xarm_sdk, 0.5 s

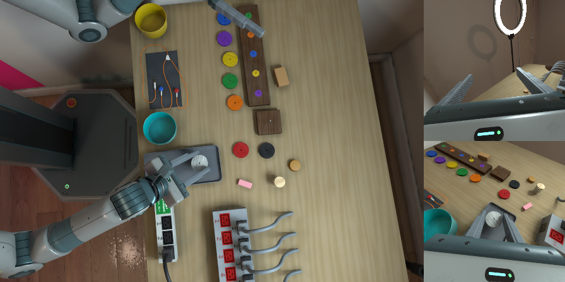R 560 -131 53, 59 38 -72, 54 -84 -1, 49. L 742 192 329, 81 -59 -7, -59 -81 -3, 128. Camera 598 -191 955, 0 14 -99, 100 -1 0
right.set_servo_cartesian([560.2, -131.4, 53.0, -179.2, -44.3, 31.8])
right.set_gripper_position(323)
left.set_servo_cartesian([741.9, 192.1, 328.8, -157.7, -85.5, -58.4])
left.set_gripper_position(850)

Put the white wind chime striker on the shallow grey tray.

right.set_servo_cartesian([556.2, -136.0, 37.2, -179.8, -44.0, 31.9])
right.set_gripper_position(258)
left.set_servo_cartesian([742.1, 192.4, 328.8, -157.3, -85.6, -58.7])
